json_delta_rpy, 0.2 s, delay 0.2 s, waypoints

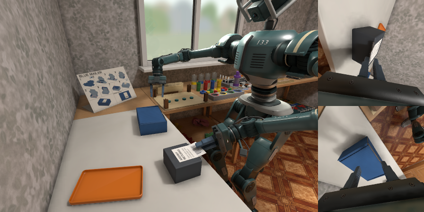R 519 -282 155, 17 32 -93, -90 43 -2, 59. L 509 192 87, 89 -26 -37, 38 -1 92, 13. Base. Camera 828 631 495, -30 -87 -40, -94 34 -3

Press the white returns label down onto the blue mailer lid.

{"right": {"position": {"x": 11.5, "y": -7.1, "z": 0.6}, "rotation": {"roll": 0.0, "pitch": 0.0, "yaw": 1.6}, "grip": 0.25}, "left": {"position": {"x": -2.6, "y": 0.9, "z": 3.2}, "rotation": {"roll": 0.0, "pitch": 0.2, "yaw": 0.5}, "grip": 0.00}, "base": {"forward": 0.5, "left": 0.0, "turn_left": 0.0}}
